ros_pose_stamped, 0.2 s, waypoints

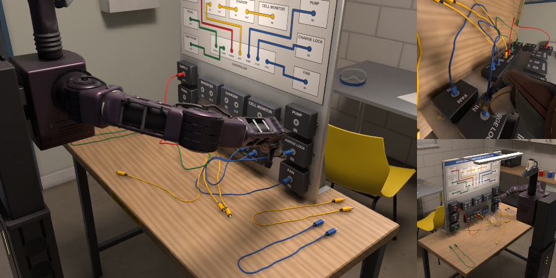R 586 -351 972, 77 -18 -62, 2 97 -26, 0, tips 13 37 103, 14 44 104, 6 37 59, -8 34 53, -18 33 48. Base. Camera -245 -1065 1568, 54 71 -45, 80 -61 0
pose: {position: {x: 0.5859, y: -0.3513, z: 0.9717}, orientation: {x: -0.048, y: 0.898, z: -0.121, w: 0.420}}
gripper: {position: 0.0000}
thumb: {thumb_x: 0.0135, thumb_y: 0.0368, thumb_z: 0.1027}
index: {index_x: 0.0140, index_y: 0.0445, index_z: 0.1041}
middle: {middle_x: 0.0056, middle_y: 0.0368, middle_z: 0.0591}
ring: {ring_x: -0.0082, ring_y: 0.0335, ring_z: 0.0529}
little: {little_x: -0.0176, little_y: 0.0328, little_z: 0.0480}
base: {forward: 0.0000, left: 0.0000, turn_left: 0.000}

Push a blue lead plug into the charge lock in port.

pose: {position: {x: 0.5888, y: -0.3521, z: 0.9749}, orientation: {x: -0.048, y: 0.898, z: -0.121, w: 0.420}}
thumb: {thumb_x: 0.0133, thumb_y: 0.0402, thumb_z: 0.1014}
index: {index_x: 0.0144, index_y: 0.0410, index_z: 0.1028}
middle: {middle_x: 0.0056, middle_y: 0.0368, middle_z: 0.0561}
ring: {ring_x: -0.0082, ring_y: 0.0335, ring_z: 0.0509}
little: {little_x: -0.0168, little_y: 0.0328, little_z: 0.0472}
